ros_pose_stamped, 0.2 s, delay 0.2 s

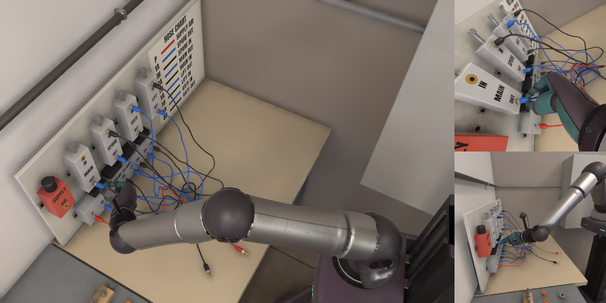R 757 -56 188, 89 -25 -39, -35 -92 -20, 0, tips 11 41 124, 18 59 127, 6 45 63, -10 42 57, -22 41 51. Base. Camera 245 507 1280, 16 -57 -80, -96 -27 0
pose: {position: {x: 0.7572, y: -0.0563, z: 0.1881}, orientation: {x: 0.809, y: -0.204, z: 0.551, w: 0.014}}
gripper: {position: 0.0000}
thumb: {thumb_x: 0.0111, thumb_y: 0.0413, thumb_z: 0.1239}
index: {index_x: 0.0176, index_y: 0.0588, index_z: 0.1274}
middle: {middle_x: 0.0062, middle_y: 0.0451, middle_z: 0.0635}
ring: {ring_x: -0.0101, ring_y: 0.0419, ring_z: 0.0566}
little: {little_x: -0.0217, little_y: 0.0414, little_z: 0.0514}
base: {forward: 0.0000, left: 0.0000, turn_left: 0.000}

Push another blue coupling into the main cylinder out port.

pose: {position: {x: 0.7674, y: -0.0570, z: 0.1900}, orientation: {x: 0.808, y: -0.201, z: 0.554, w: 0.010}}
thumb: {thumb_x: 0.0155, thumb_y: 0.0494, thumb_z: 0.1220}
index: {index_x: 0.0174, index_y: 0.0443, index_z: 0.1233}
middle: {middle_x: 0.0062, middle_y: 0.0441, middle_z: 0.0675}
ring: {ring_x: -0.0101, ring_y: 0.0414, ring_z: 0.0600}
little: {little_x: -0.0207, little_y: 0.0404, little_z: 0.0544}
base: {forward: 0.0001, left: 0.0000, turn_left: 0.000}
